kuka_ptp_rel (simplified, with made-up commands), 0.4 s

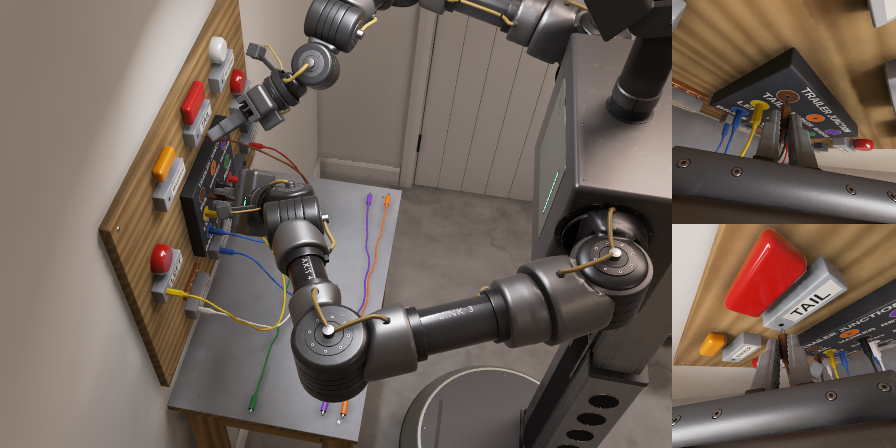R joints 98 17 -87 93 -49 -34 -8, 699 16 1335, 76 42 -49, 1 -77 -64, 11. L joints 84 30 -90 102 -33 -40 -22, 690 66 1221, 77 -40 -49, 1 -77 64, 11. Torso joints 929. Base. Camera 329 861 2198, 11 -62 -78, -98 -20 1

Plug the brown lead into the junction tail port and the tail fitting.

R: PTP_REL {A1 -0.48, A2 -0.72, A3 -0.27, A4 -3.83, A5 2.03, A6 1.83, A7 -3.05}
R: GRIP(5.9)
L: PTP_REL {A1 -0.23, A2 -0.92, A3 0.06, A4 -3.65, A5 1.18, A6 2.28, A7 -1.94}
L: GRIP(5.6)
